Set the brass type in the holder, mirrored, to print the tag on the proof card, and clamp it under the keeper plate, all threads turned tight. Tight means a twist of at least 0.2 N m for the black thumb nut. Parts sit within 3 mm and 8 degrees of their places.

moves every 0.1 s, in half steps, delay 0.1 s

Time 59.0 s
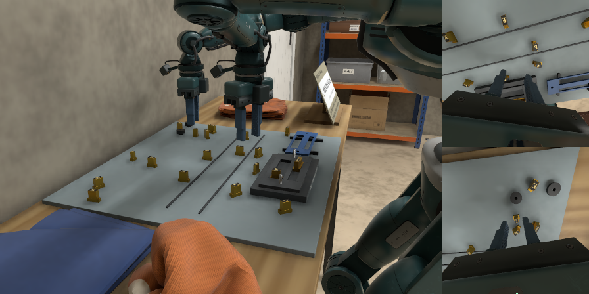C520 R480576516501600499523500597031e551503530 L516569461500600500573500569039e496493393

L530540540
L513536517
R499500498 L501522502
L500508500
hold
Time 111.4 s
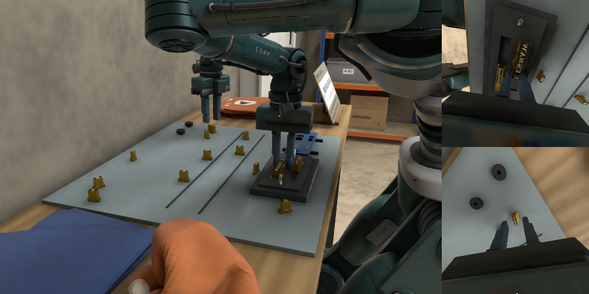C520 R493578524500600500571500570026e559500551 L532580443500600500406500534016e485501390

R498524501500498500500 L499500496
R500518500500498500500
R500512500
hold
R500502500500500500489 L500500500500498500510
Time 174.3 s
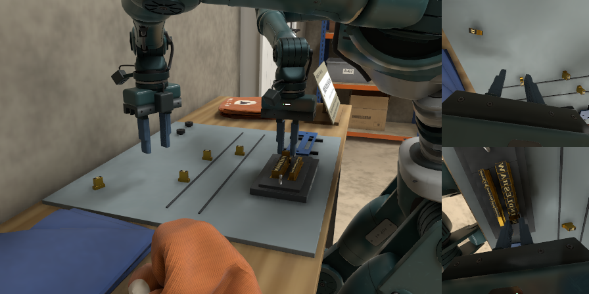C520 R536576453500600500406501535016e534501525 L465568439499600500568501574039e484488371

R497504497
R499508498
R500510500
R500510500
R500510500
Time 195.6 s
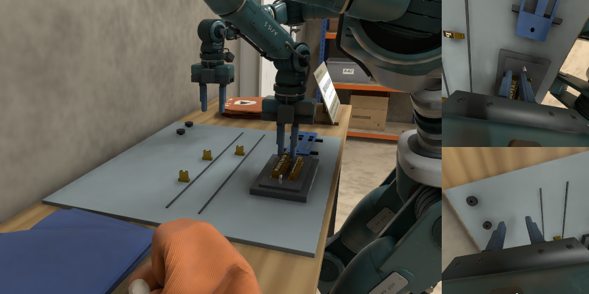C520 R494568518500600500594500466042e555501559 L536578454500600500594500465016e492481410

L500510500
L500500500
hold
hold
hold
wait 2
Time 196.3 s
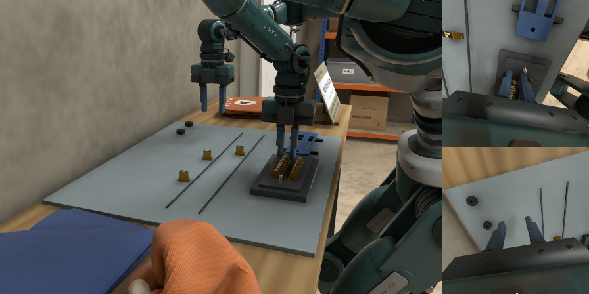C520 R494568518500600500594500466042e555501559 L536579454500600500594500465016e492482410

hold
L502500499500500500510
L502500499500500500509
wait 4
L501496502
L501476502
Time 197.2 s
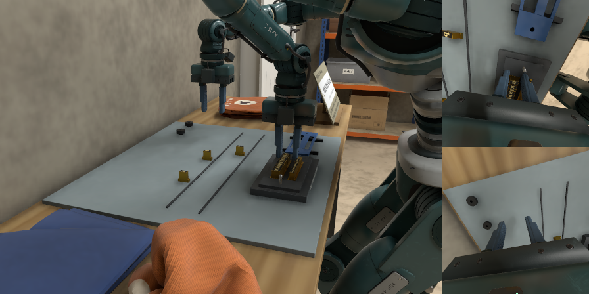C520 R494568518500600500594500466042e555501559 L536579454500600500594500465025e492482410

L504456511
L521458550
L539472594500500500540
L551486622500500500540
L555496625500498500540e546518613
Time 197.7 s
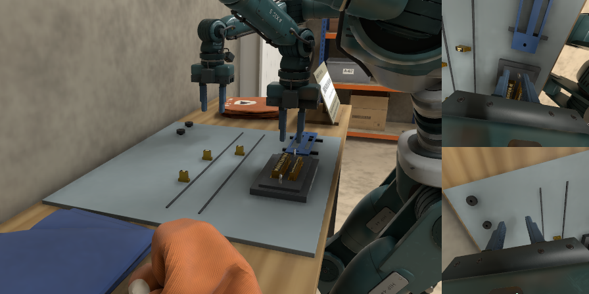C520 R494568517500600500594500466042e555501559 L540571464500600500594500465031e495478417

L552510613500500500540e548526602
L545522599502500499500e546532583
L528532564
L512534532
L502522510
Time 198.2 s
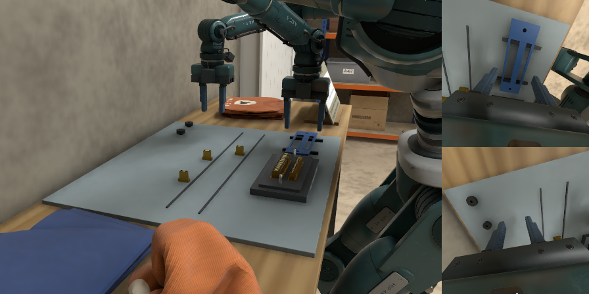C520 R494568518500600500594500466042e555501559 L552574490500600500594500465076e506485441

hold
hold
hold
hold
L501512502500500500487
L501524502e499528503
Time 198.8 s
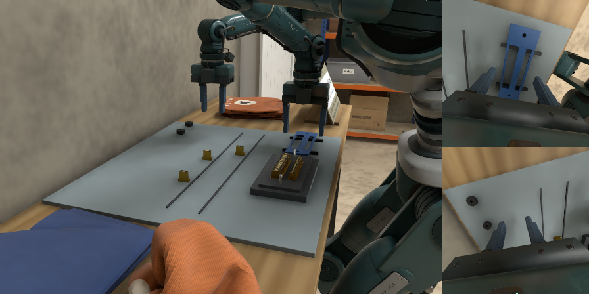C520 R494568518500600500594500466042e555501559 L552577491500600500594500465080e507487442

L501528502e496540500
L500528500e495538498
L498522501
L500514500
L500506500
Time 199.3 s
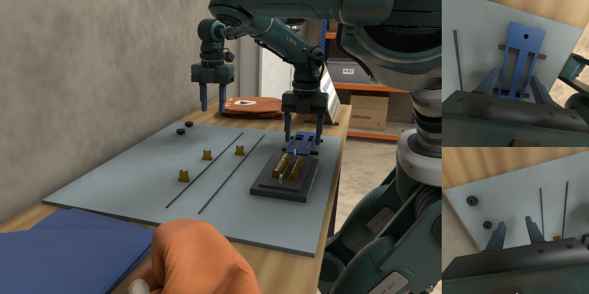C520 R494568518500600500594500466042e555500559 L552583492500600500594500466067e507495443

L500502500500500500485
L500500500
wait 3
L500500500500500500494
hold
hold
L500480500
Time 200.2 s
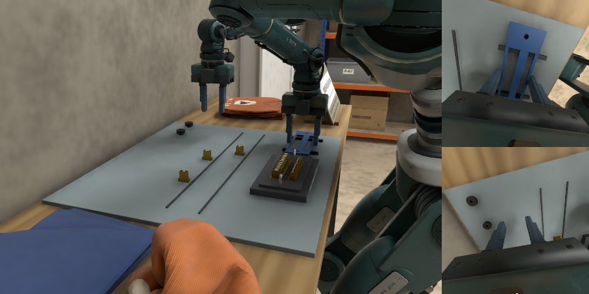C520 R494568518500600500594500466042e555500559 L552584492500600500594500466057e507495443

L499458498
L494430483
L488416462
L477436427
L468470401
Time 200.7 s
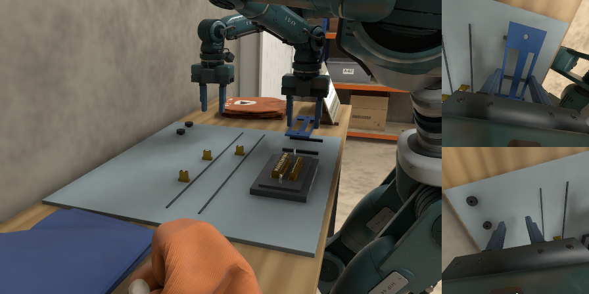C520 R494568518500600500594500466042e555500559 L551569487500600501594500465057e504487438

L466492395
L471498409
L480500433
L487500458
L494500479
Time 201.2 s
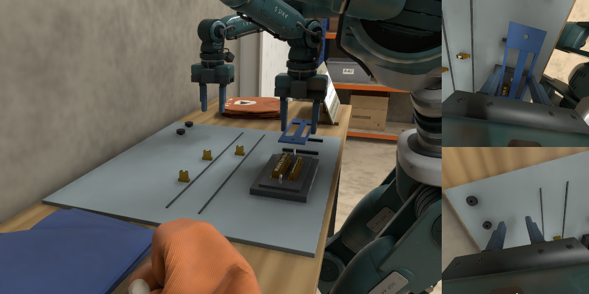C520 R494568518500600500594500466042e555500559 L543567464500600501594500466057e494481418

hold
L500500500
hold
hold
B500505500
B500513500
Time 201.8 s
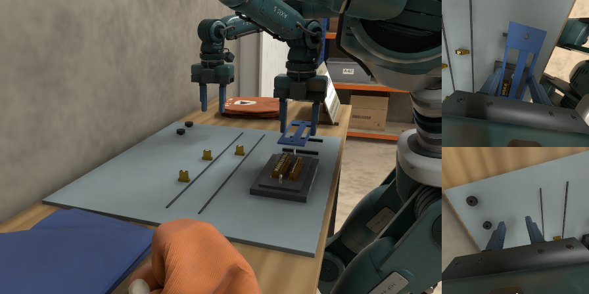C520 R494568518500600500594500466042e555500559 L543567463500600500594500466057e494481416

B500522500
B500527500
B500528500
B500524499
B501517499
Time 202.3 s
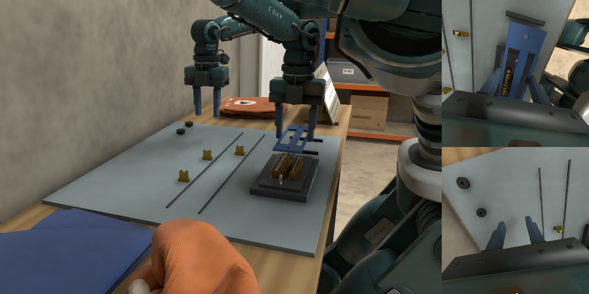C520 R490568506500600500594500466042e551500549 L539567451500600500594500466057e490481406

hold
hold
hold
hold
hold
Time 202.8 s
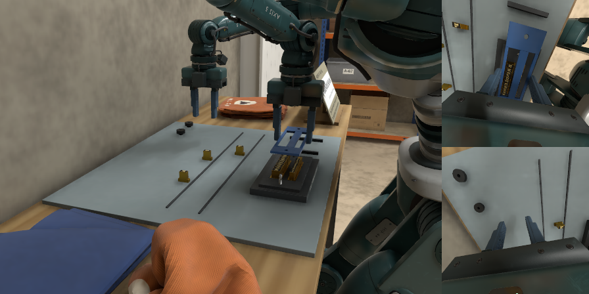C520 R489568504500600500594500465042e550500545 L538567449500600500594500465057e488481402

hold
hold
R492500518 L494500485
R483500540 L488502468
R469500571 L484514457
R461500596 L483526455
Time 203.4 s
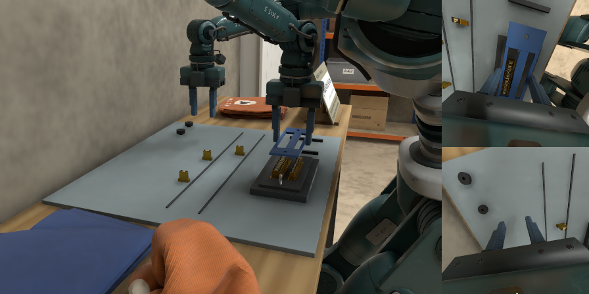C520 R487568508500600500594500466042e550500545 L537568446500600500594500465057e487481399

R454502611 L489532470
R454508611 L496528489
R460522594
R468536574 L500504500
R481540541 L500500500
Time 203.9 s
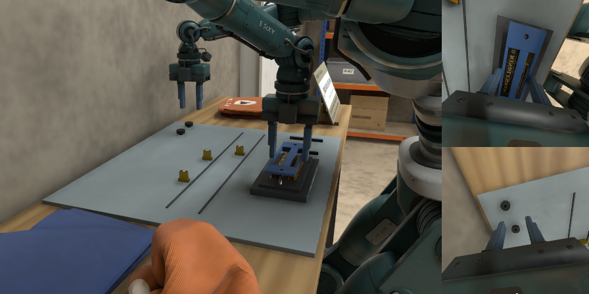C520 R477570534500600500594500465042e549502544 L534574440500600500594500465057e486485394

R493534515
R498520501
hold
hold
hold
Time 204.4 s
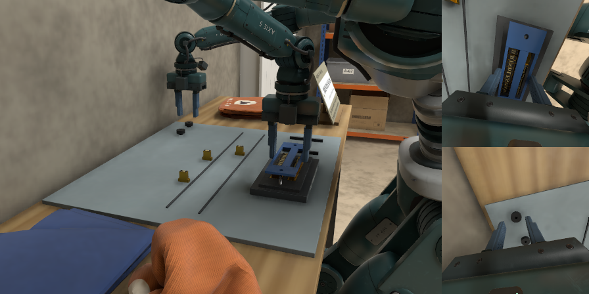C520 R474577539500600500594500466042e547506542 L534574440500600500594500465057e486485394

hold
L499500498
L499502498
L499506498
L500508500
L500508500
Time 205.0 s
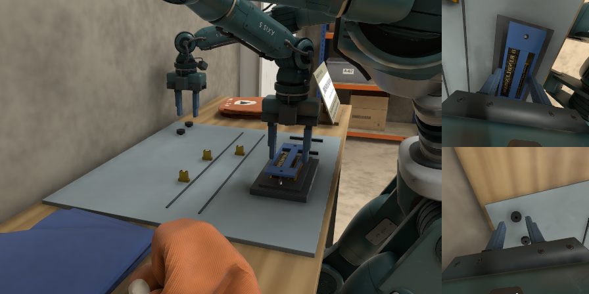C520 R474577539500600500594500466042e547506542 L534575440500600500594500465057e486485394

L500510500
L500510500
L500510500
L500510500
L500510500
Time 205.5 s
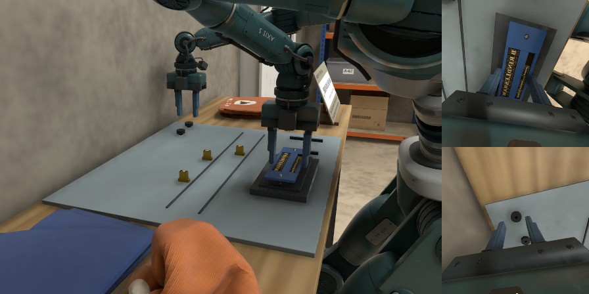C520 R474577539500600500594500466042e547506542 L534577440500600500594500465057e485487395

L500510500
L500510500
L500510500
L500508500
L500500500
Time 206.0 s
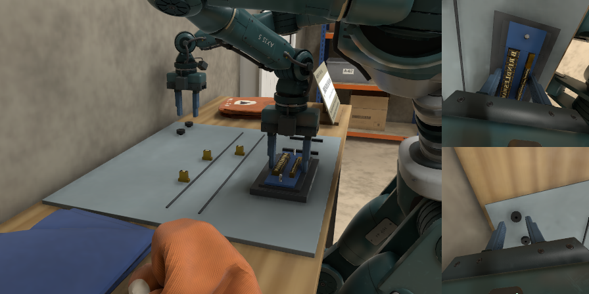C520 R474577539500600500594500466042e547506542 L534580440500600500594501465057e485489395

hold
hold
hold
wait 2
R503512501500500500493
R504524500
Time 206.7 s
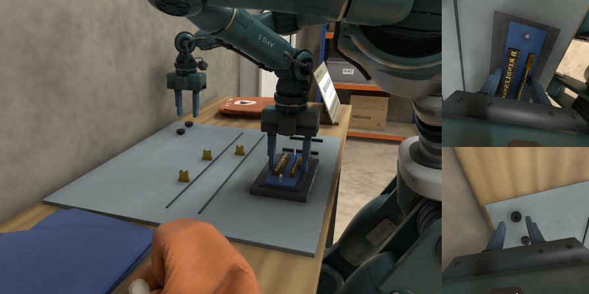C520 R474577539500600500594500466042e547506542 L534580440500600500594500465057e485489395

R504532500
R503530501 L500502500
R502524499
R500514500
R500508500
